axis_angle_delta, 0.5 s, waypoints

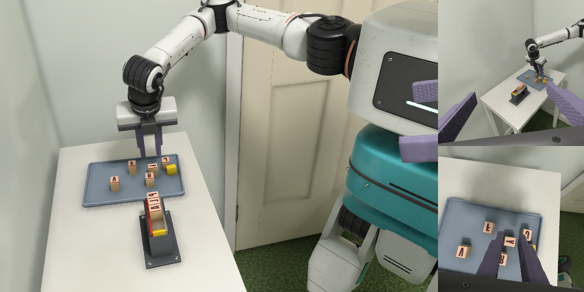R 274 -561 80, -20 -31 -93, -85 53 0, 26. L 314 12 415, 26 -89 -37, -96 -28 0, 128. Base. Camera 719 105 614, -60 -58 -55, -70 72 0

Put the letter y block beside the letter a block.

right position: -0.1 0.0 -4.7; gripper: 2.6
left position: 0.0 0.0 0.0
base: 0.0 0.0 0.0
